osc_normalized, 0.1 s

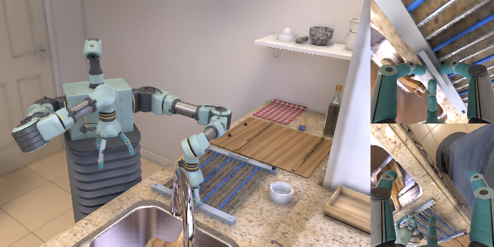R 334 -18 442, 0 0 -100, -80 60 0, 142, tips 0 -82 147, 71 41 147, -71 41 147. L 504 244 276, -3 0 -100, -53 85 1, 29, tips 0 24 133, 18 -11 133, -19 -11 132. Base. Camera 1530 -233 1128, -83 36 -42, 39 92 2

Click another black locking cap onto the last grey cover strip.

[0.000, 0.000, 0.000, 0.000, 0.000, 0.000, -1.00, 0.000, 0.000, 0.000, 0.000, 0.000, 0.000, 0.000, 0.000, 0.000, -0.002, 0.000, 0.011, 0.000, 0.000, 0.000, 0.58, 0.000, 0.000, 0.000, 0.000, 0.000, 0.000, 0.000, 0.000, 0.000, 0.000, 0.000, 0.000]
